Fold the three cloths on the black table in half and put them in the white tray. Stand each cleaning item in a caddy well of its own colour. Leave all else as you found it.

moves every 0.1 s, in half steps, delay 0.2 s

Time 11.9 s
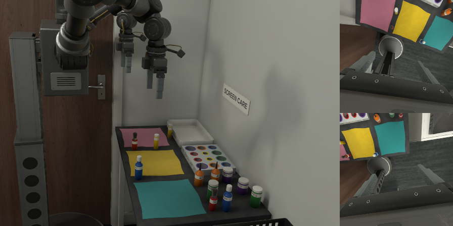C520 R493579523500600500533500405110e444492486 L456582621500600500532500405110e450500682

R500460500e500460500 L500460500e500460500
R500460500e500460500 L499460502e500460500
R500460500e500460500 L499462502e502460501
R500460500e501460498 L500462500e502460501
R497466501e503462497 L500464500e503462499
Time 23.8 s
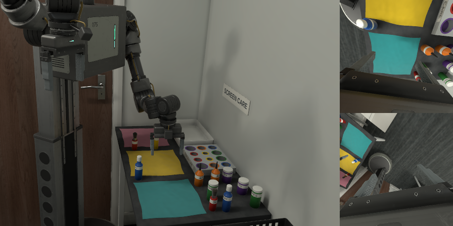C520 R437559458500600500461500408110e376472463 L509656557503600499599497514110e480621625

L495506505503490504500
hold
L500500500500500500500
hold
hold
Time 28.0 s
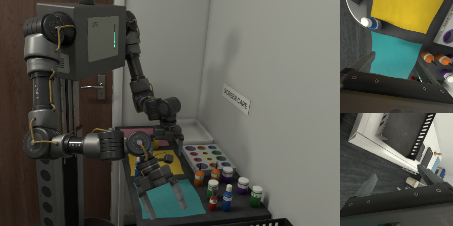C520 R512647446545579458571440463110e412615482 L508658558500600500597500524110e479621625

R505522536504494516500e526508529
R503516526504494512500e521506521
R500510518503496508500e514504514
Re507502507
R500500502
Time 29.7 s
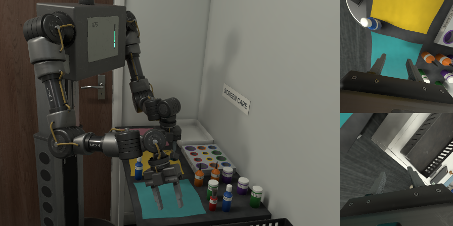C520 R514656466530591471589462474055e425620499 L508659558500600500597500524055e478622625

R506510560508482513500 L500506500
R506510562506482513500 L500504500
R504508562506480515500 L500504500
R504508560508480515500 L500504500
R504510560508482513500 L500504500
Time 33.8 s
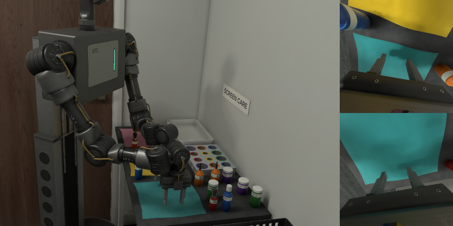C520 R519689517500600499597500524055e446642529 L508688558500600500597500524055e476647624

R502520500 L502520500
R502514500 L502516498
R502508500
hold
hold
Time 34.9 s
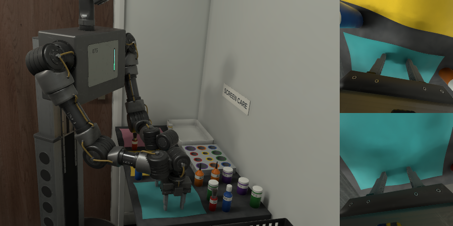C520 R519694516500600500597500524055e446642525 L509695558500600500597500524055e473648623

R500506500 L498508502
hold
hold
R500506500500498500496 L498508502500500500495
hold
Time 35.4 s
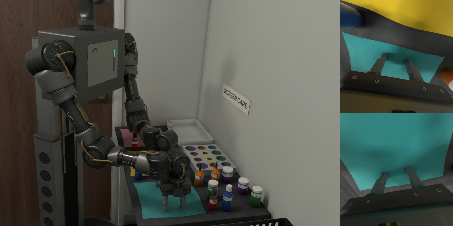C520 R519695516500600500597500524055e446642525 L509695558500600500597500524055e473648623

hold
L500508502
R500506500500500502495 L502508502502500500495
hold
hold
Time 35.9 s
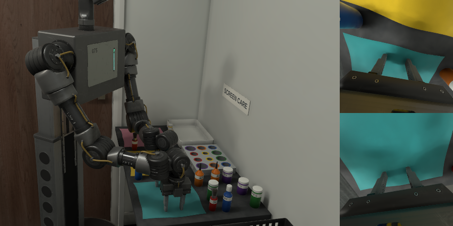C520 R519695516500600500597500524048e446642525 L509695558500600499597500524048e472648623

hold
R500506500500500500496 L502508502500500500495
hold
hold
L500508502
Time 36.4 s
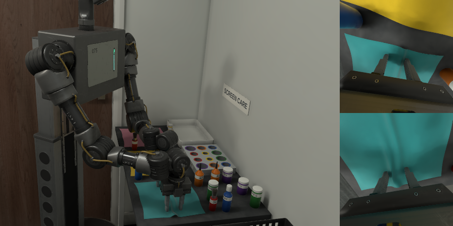C520 R519695516500600500597500524044e446642525 L509695558500600499597500524043e473648623

R500506500502500502495 L500508502502500500495
hold
R498506500500500500500
hold
R500506500500500500495 L502508502500500500495
hold
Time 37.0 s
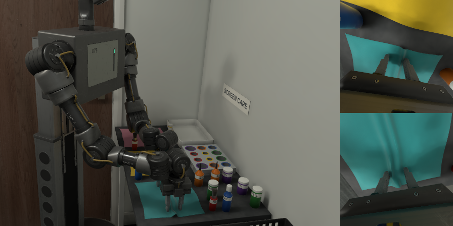C520 R519695516500600501597500524040e446642525 L509695558500600500597500524039e473648623

hold
hold
R500506500500500502495 L500508502500498500495
hold
R500506500500500500500
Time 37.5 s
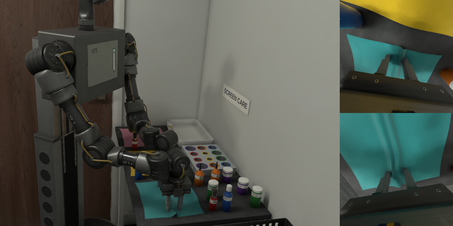C520 R519695516500600500597500524032e446642525 L509695558500600500597500524032e473648623

hold
R500506500500500500496 L500508502502500500495
hold
L502508502
hold
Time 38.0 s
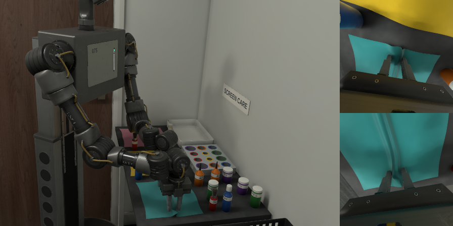C520 R519695516500600500597500524028e446642525 L509695558501600500597500524027e473648623

R500506500500500502495 L502508502500500500495
hold
hold
hold
R498506500500500500496 L502508502500500500495
hold
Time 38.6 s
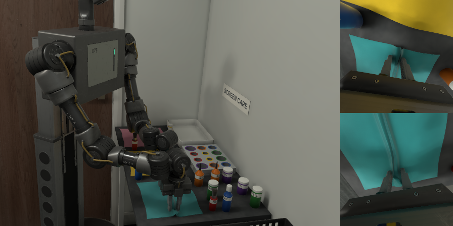C520 R520695516500600500597500524023e446642525 L509695558500600500597500524024e473648623

hold
hold
R498506500500500502495 L500508502502500500495
hold
hold
hold
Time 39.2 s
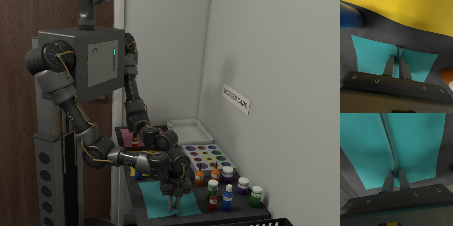C520 R519695516500600500597500524016e446642525 L509695558500600500597500524015e473648623

R500506500500500500492 L500508502500500500492
R500506500500500500492 L500508502500500500492
hold
R498506500502500502495
hold
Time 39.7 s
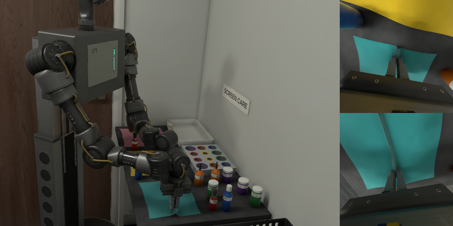C520 R520695517500600500597500524006e446642525 L509695558501600500597500524006e473648623

hold
hold
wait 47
R500502500 L500504502
R500492500e498488498 L500494502e498486498
R500476500e498472498 L502478502500500500495e496470499
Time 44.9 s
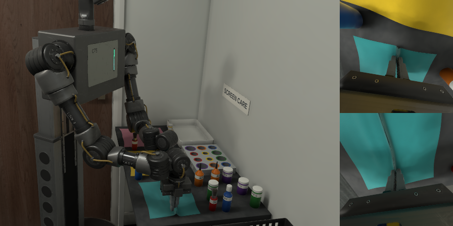C520 R519695517500600501597500524003e446642525 L509695558501600500597500524006e473648623

R498458500e498460498 L500460500500500500500e498458498
R498448500e500458502 L498450500e502456502
R498446500e501456504 L500446500e506456501
R500454500e500456500 L500454502e502458502
R502458500e500456498 L500456500e500458500
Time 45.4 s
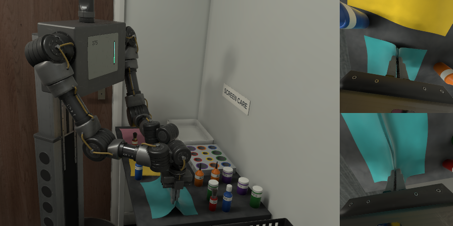C520 R519686517500600501597500524003e446634526 L509686558501600500597500524005e473640623

R500460500e500458498 L500460500e500458498
R500458500e500458498 L500458500e500458498
R500458500e500458498 L498458500e500458500
R500458500e500458498 L500458500e500458500
R500460500e500458498 L500460500e500458500
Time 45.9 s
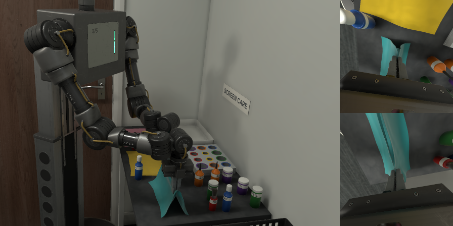C520 R519674516499600501597500524003e446623526 L509674558500600500597500524003e473629623

R500464500e499458496 L500464500e496458499
R500476500e499464492 L500476500e492464497
Re499482494
hold
hold
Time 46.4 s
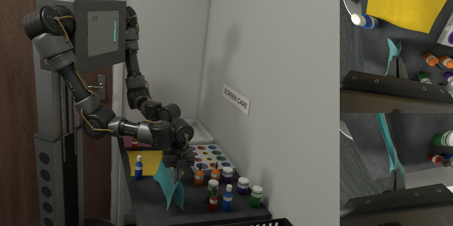C520 R519665517499600501597500524003e446612525 L509665558500600500597500524003e472617623

hold
hold
hold
hold
hold
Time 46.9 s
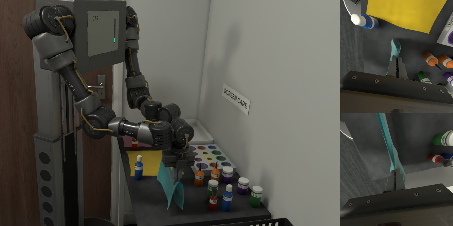C520 R520665517499600501597500524003e446611525 L509665558500600500597500524003e472617623

hold
hold
hold
hold
hold
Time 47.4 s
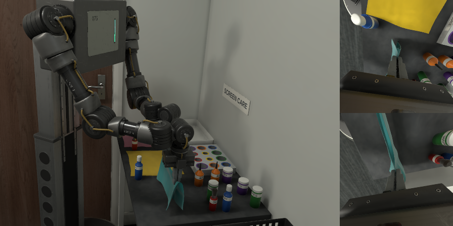C520 R520665517499600501597500524003e446611525 L509665558500600500597500524003e472617623

hold
hold
hold
hold
hold
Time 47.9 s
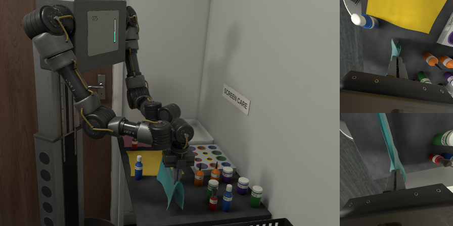C520 R520665516499600501597500524003e446611525 L509665558500600500597500524003e472617623

hold
hold
hold
hold
hold
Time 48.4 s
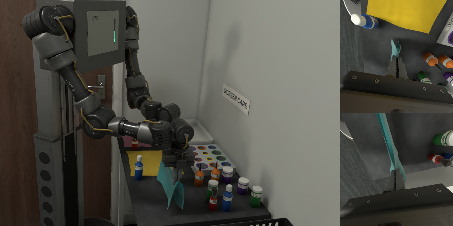C520 R519665516499600501597500524003e446611525 L509665558500600500597500524003e472617623

hold
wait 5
Re490506503
hold
hold
Re488506502
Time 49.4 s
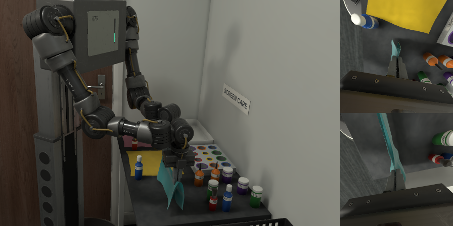C520 R520665516499600501597500524003e445612525 L509665558500600500597500524003e472617623

hold
hold
R498490500497502496500 L502492500500502498500
R498482498499506494500 L504482501501504496500
R498472498501508492500 L508472501501506494500
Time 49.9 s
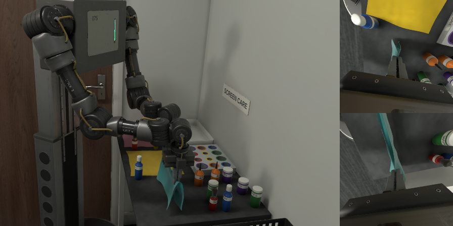C520 R519665516500600501597500524003e443613526 L509665558500600500597500524003e472617623

R498466498501510492500 L512466500501510490500
R496458497500512488500e480510499 L516460500502512488500
R496452497502514486500 L516454500502514488500
R496450497502514486500 L516450500502514488500
R496450497500514486500 L516450500502514486500
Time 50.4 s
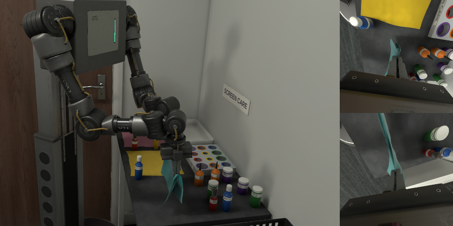C520 R519656516509600501598491515003e439615527 L512656558509600501598491515003e479616626

R496452499500516486500 L518450500502514486500
R498454498500516486500 L522452501502516488500
R502458502500516488500 L525458503500516488500
R505466507501516490500 L529466506500516488500
R510476513499518490500 L536474511499518490500
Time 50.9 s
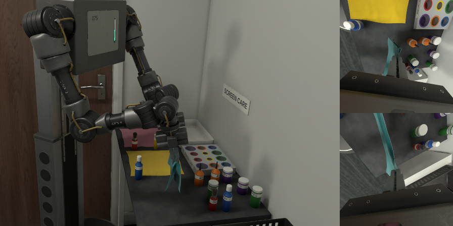C520 R518643515523597499597477501003e434617527 L517643558522598500598478501003e490612628

R513482519499518490500 L543482517499518492500
R515486522499518492500 L545490518497520494500
R519490524499520494500 L545492520497520494500
R519492524497520494500 L545494520497518492500
R517492524497520494500 L547494518499518492500
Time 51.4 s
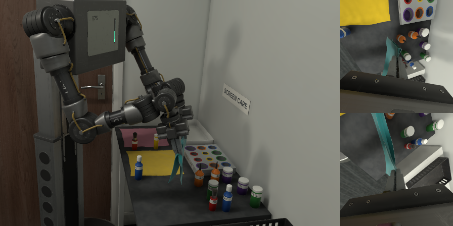C520 R521637520530595493594469485003e433617523 L528638561529596494594471485003e494611633

R517492524499520492500 L547494518499520492500
R518492526499518492500 L547492516497520494500
R520492526497518494500 L545492516497520494500
R520492526499520494500 L545492516497520492500
R520492528499520494500 L547492516497520492500
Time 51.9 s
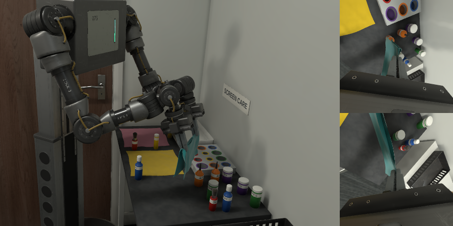C520 R526635526534593485588463469003e438614517 L541636566532594486588465469003e491613637

R518492528499518494500 L547492516499518492500
R518494528497518494500 L545492516499518492500
R520494530497520492500 L545492516497520492500
R520492530499520492500 L544492514497520494500
R520492528499518494500 L542492513499518494500
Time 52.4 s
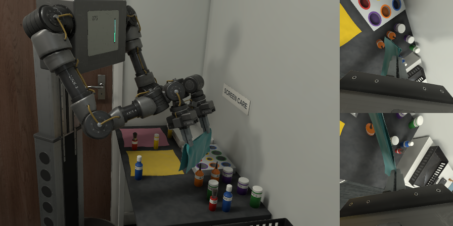C520 R531633534535591477579458455003e446609513 L553634570535591478579458455003e486615634

R518494526499516496500 L536492511499516494500
R515496522499514496500 L530494510499512494500
R510496517499510496500e525482503 L523494507499510496500
R506496511500506498500 L515496504500508498500
L506498501
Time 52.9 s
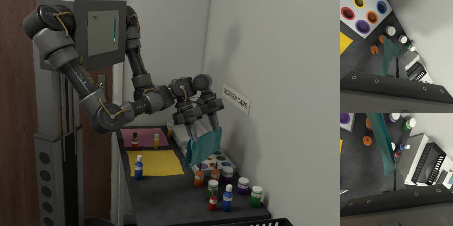C520 R536632540536588470568453444003e454604515 L563632573536589471569454444003e482615626

L502498500500500498500
R500498500500500498500
R500500500
hold
hold
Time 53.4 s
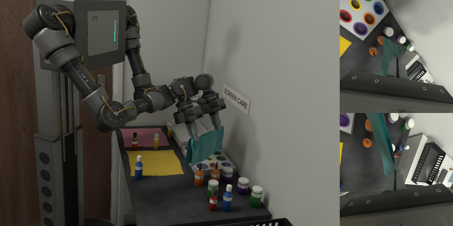C520 R537632541536588469567453443003e457602515 L564632574536588470568453443003e482614624

B500500505
B500500513
L500500502 B500500524
R500498504 L500500504 B500500534
L501500506 B500500544
B500500551
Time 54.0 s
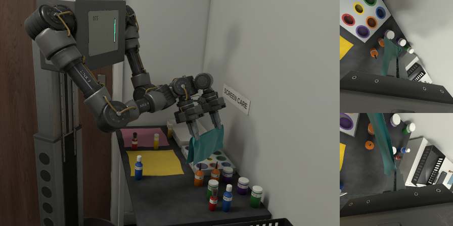C520 R539632546537588471569453445003e460602516 L565632579537588472570453445003e481614626

R500500502 B500500559
B500500566
B500500572
L500500504 B499500576
B499500578
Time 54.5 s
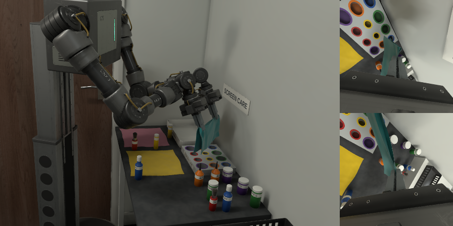C520 R547632574542588479579453460003e475602529 L566632612542588479579453460003e474614641

R500498502 B499500580
L498498499 B500500581
B500500580
B499500576
B499500573
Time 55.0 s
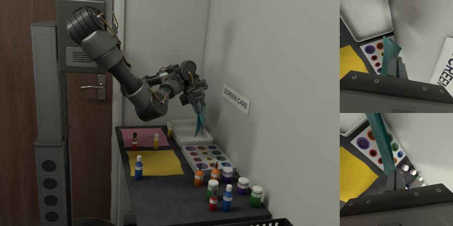C520 R548632616547588492587453485003e492602552 L554632658546588492587453485003e458614658

B500500568
B500500562
R500500497 L501500498 B499500555
B499500547
R500500497 B500500538
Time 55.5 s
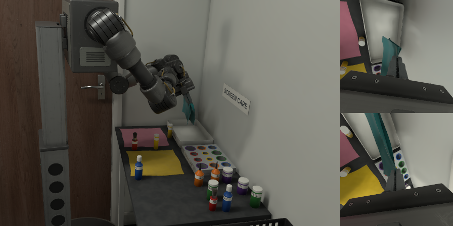C520 R538632653547588505588452509003e502602576 L533632695547588505588453509003e440614669

L500498497 B500500528
R501500499 L503500497 B499500517
R504500496 L504500496
hold
R500500497
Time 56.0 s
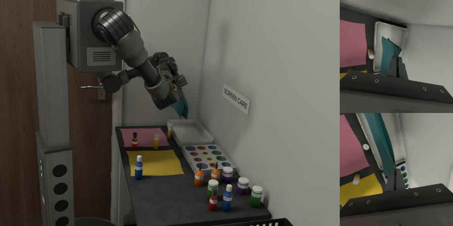C520 R529632669546588511586452520003e503602588 L519632710545588511586453520003e431614673

hold
hold
hold
E496498
E480491
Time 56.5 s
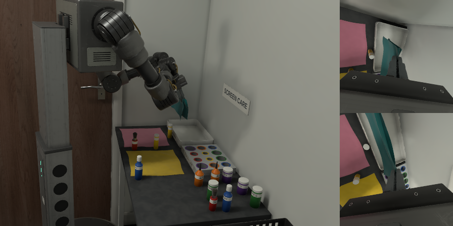C520 R529632668546588511586452520003e503602588 L519632710545588511586453521003e430614673

E463482
E457479
hold
hold
hold
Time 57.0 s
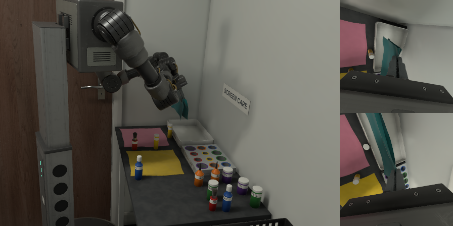C520 R529632668546588511586452520003e503602588 L519632710545588511586453521003e430614673

hold
hold
hold
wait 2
R508502503 L508502503
R516506505 L516504505
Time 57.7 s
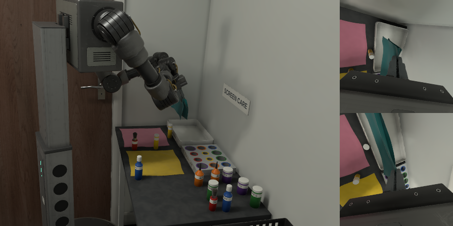C520 R529632668546588511586452520003e503602588 L519632710545588511586453521003e430614673

R527508507 L527508507
R535510510 L535512510
R544512515 L542512514
R548514515500498500500 L548512515
R550514517 L550514517
